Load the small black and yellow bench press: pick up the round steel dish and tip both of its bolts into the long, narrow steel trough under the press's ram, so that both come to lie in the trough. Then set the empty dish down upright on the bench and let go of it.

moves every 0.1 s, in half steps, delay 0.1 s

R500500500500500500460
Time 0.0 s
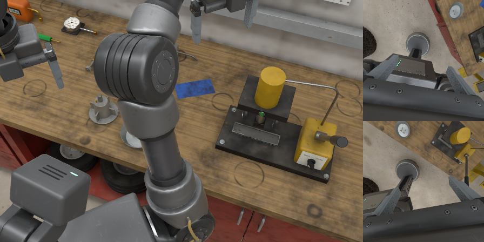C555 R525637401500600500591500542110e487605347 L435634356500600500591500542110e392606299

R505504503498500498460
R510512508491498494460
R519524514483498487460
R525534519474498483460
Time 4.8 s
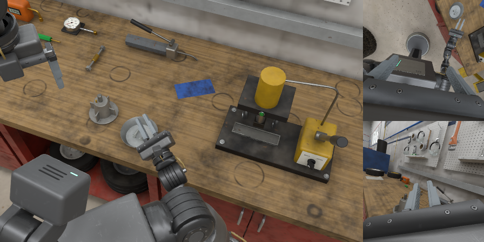C555 R470753428451478585582455535017e545782323 L435634356500600500591500542110e392606300

R457604501451500463500
R459604499451500463500
R458602497451500463500
R460594496455498462500
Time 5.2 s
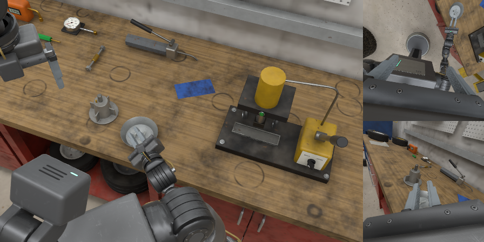C555 R462773428451519585570450551017e540784326 L435634356500600500591500542110e392606299

R462580496460496466500
R471562496467498470500
R479544496475498479500
R485530495482498483500
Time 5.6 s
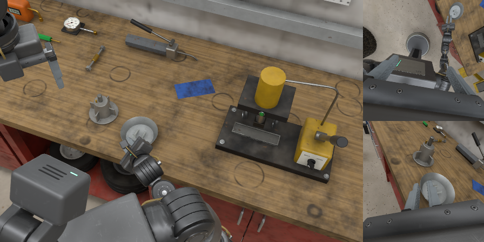C555 R455788427458550576558450564017e532786334 L435634357500600500591500542110e392606299

R491516498
hold
R500502500500500498500
hold
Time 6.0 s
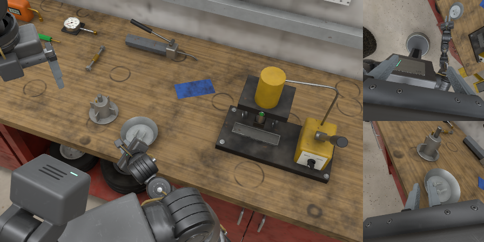C555 R453792427460556573555451568017e528787337 L435634356500600500591500542110e392606300

hold
R498512509
R494524522
R493538532498500502500
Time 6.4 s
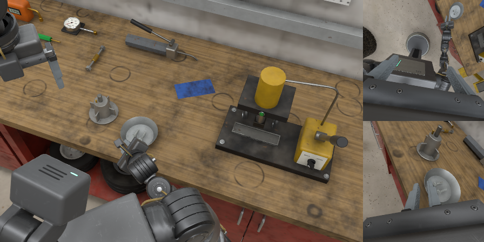C555 R453793428461556573554451568017e528787337 L435634356500600500591500542110e392606300

R492544539
R495544536
R498534529
R500530520
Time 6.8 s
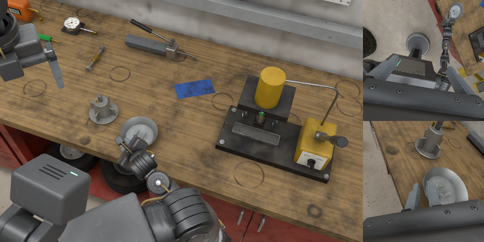C555 R452801435460556572555452568017e527786341 L435634357500600500591500542110e392606300

R499526516
R501520514
R500514510
hold
